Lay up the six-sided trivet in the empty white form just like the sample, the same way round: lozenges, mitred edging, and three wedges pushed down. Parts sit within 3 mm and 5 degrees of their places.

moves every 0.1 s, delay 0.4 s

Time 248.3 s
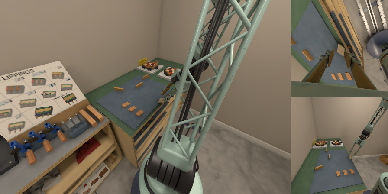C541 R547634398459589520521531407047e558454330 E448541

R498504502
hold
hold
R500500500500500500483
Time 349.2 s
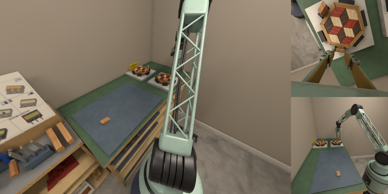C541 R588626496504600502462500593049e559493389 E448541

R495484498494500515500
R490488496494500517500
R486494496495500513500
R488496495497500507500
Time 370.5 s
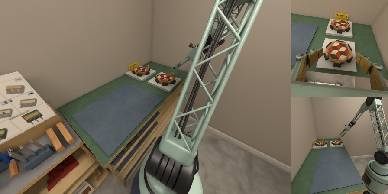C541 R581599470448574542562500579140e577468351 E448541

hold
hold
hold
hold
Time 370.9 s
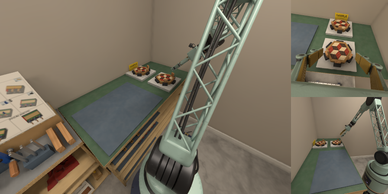C541 R581599470448574542562500579140e577468351 E448541

done
